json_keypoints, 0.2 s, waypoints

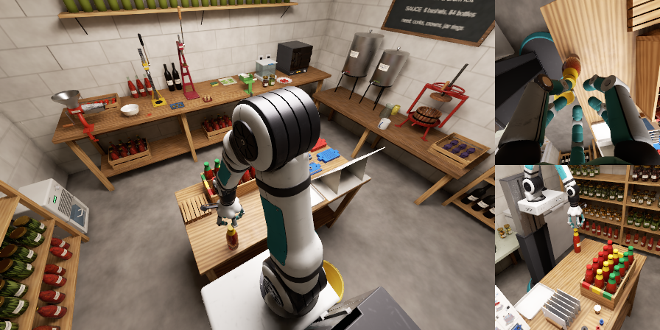R 395 30 262, 0 -1 -100, 30 -95 1, 38, tips 0 -28 147, 27 -8 146, 16 22 146, -16 22 146, -26 -8 146. Base. Camera 12 149 1010, 62 -33 -71, -47 -88 0
{"arm": {"points": [394.8, 30.3, 382.3, 386.1, 57.4, 262.2, 403.7, 1.7, 262.5], "thumb": [0.0, -27.5, 146.6], "index": [26.5, -8.0, 146.4], "middle": [15.6, 22.1, 146.3], "ring": [-16.0, 21.9, 146.4], "little": [-25.6, -8.0, 146.3]}, "base": [0.0, 0.0, 0.000]}

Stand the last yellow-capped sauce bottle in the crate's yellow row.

{"arm": {"points": [379.3, 39.0, 374.1, 370.0, 66.7, 254.1, 387.8, 10.8, 254.1], "thumb": [0.0, -27.6, 146.6], "index": [26.6, -8.0, 146.3], "middle": [15.8, 22.4, 146.4], "ring": [-15.6, 22.1, 146.4], "little": [-25.8, -7.9, 146.3]}}
